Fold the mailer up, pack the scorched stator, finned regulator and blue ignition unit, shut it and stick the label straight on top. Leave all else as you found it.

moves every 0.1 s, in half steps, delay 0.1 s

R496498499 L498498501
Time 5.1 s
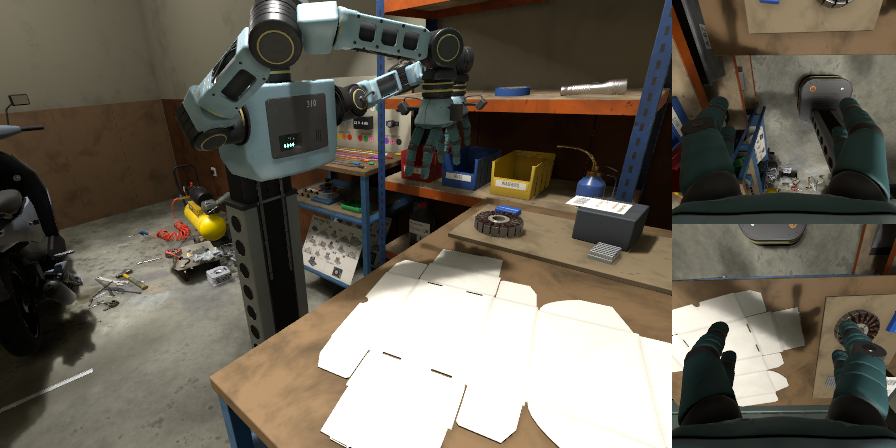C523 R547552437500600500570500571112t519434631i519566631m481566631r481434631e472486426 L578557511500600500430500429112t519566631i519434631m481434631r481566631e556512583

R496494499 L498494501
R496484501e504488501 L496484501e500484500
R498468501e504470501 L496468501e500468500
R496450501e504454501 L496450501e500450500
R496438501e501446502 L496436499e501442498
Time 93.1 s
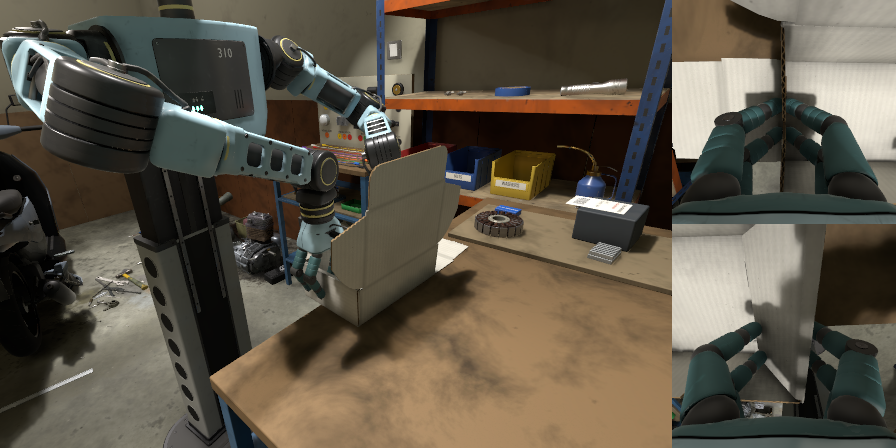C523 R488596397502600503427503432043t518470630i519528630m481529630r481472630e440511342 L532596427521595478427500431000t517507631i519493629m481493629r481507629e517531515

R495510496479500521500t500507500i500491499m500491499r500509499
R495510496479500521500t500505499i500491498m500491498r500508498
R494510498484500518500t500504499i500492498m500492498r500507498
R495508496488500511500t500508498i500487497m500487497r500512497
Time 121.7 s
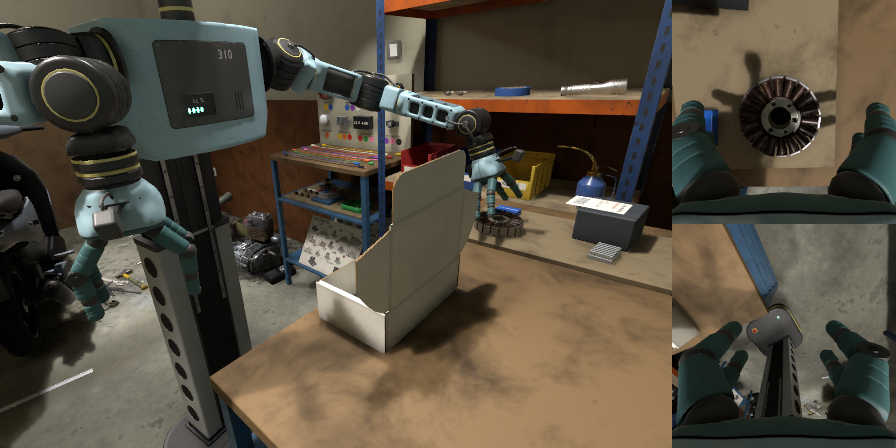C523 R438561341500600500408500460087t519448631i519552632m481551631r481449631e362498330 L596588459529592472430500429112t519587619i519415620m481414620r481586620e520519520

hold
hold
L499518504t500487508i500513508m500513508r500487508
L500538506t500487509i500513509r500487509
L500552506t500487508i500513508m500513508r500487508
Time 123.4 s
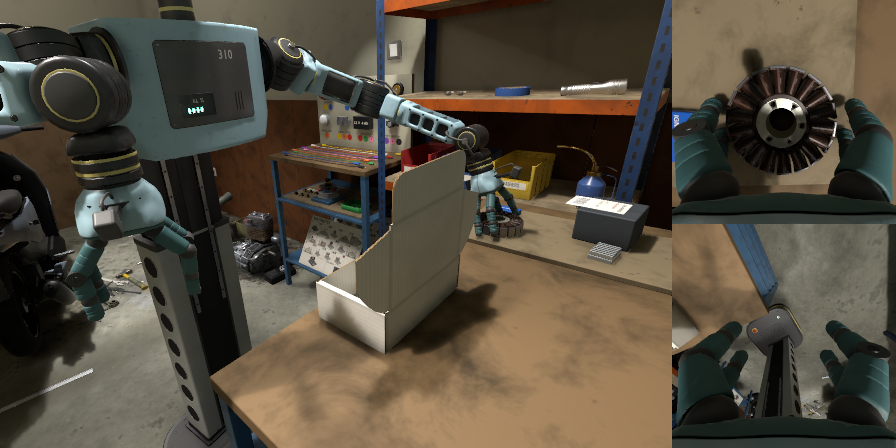C523 R438561341500600500408500460087t519448631i519552632m481551631r481449631e362498330 L596597460529592472430500429112t519568629i519431629m481431629r481569629e520523517

Lt500487501i500513501m500512502r500486501
Lt500489500i500501500m500501501r500488500
Lt500495501i500511503m500512503r500491502
Lt500480503i500539504m500539503r500467503
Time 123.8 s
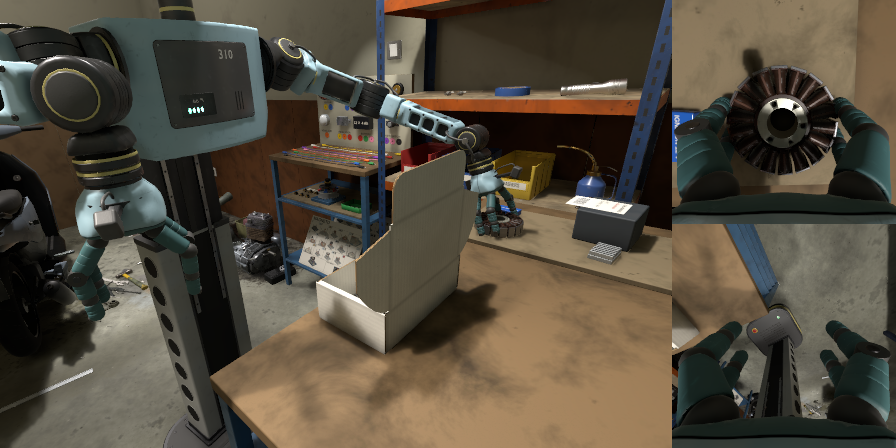C523 R438561341500600500408500460087t519448631i519552632m481551631r481449631e362498330 L596598460528592472430500429104t519557631i519438630m481438631r481558631e520523517

Lt500464501i500564495m500565494r500445496
Lt500457498i500569490m500568489r500436490
L498492499
L498478499i500566490
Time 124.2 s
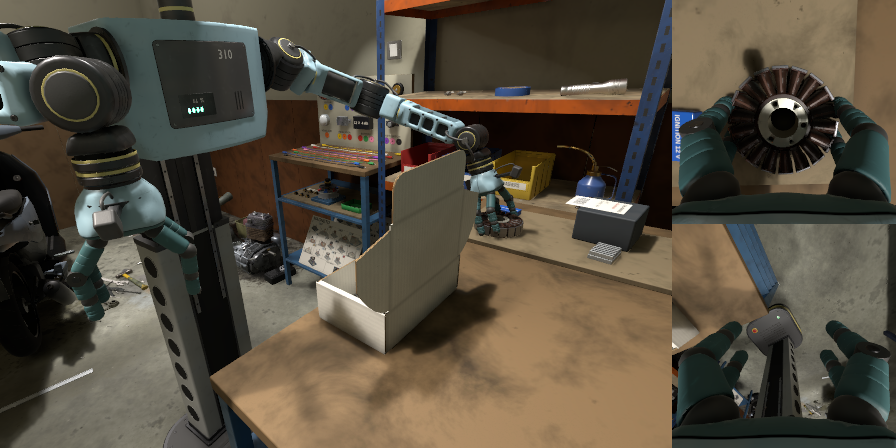C523 R438561341500600500408500460087t519448631i519552632m481551631r481449631e362498330 L596597460529592472430500429100t519556631i519441632m481442632r481557632e520523517

L500446500498500499500
L498402501
L478378496
L448374485
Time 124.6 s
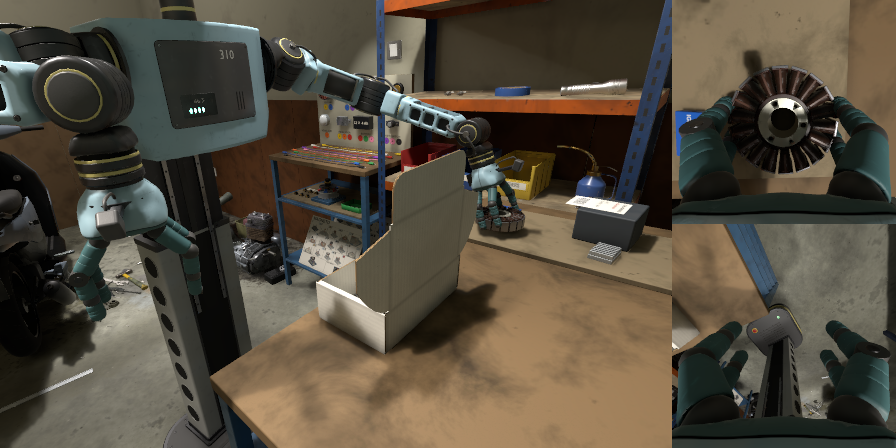C523 R438561341500600500408500460087t519448631i519552632m481551631r481449631e362498330 L596591460529592472430500429099t520556631i519441632m481442632r481557632e520520519

L417400469
L392438458
L377470445
L371488435
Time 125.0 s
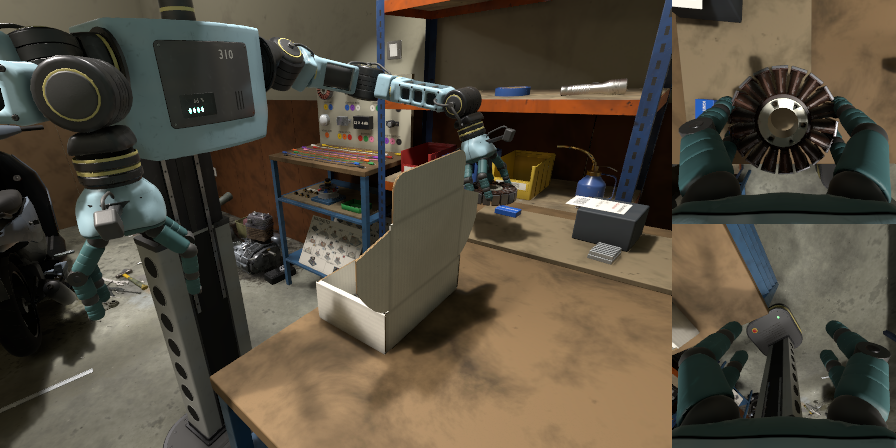C523 R438561341500600500408500460087t519448631i519552632m481551631r481449631e362498330 L588575457529591472430500429099t520556631i519441632m481442632r481557632e518511527

L377492422
L384496412
L391496401
L397494397
